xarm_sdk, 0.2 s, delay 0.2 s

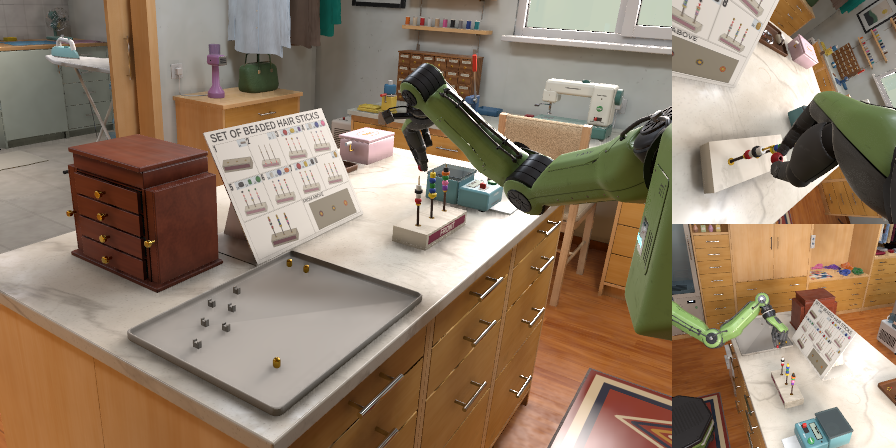R 482 -603 203, -28 -18 -94, 46 -89 3, 3, tips 15 33 124, 16 58 126, 6 45 65, -10 42 58. Base. Camera 279 697 551, 27 -89 -36, -95 -31 4
arm.set_servo_cartesian([481.6, -602.6, 203.1, 178.3, 19.2, 26.8])
arm.set_gripper_position(27)
arm.move_thumb(15.2, 33.1, 124.0)
arm.move_index(15.8, 57.8, 125.7)
arm.move_middle(6.5, 44.5, 65.1)
arm.move_ring(-9.7, 42.4, 57.9)
base.move(0.0, 0.0, 0.0)

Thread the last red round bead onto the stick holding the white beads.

arm.set_servo_cartesian([476.3, -637.9, 202.2, 180.0, 15.1, 18.3])
arm.set_gripper_position(0)
arm.move_thumb(15.8, 40.5, 122.0)
arm.move_index(16.9, 50.8, 123.3)
arm.move_middle(6.4, 44.4, 65.2)
arm.move_ring(-9.7, 41.9, 58.3)
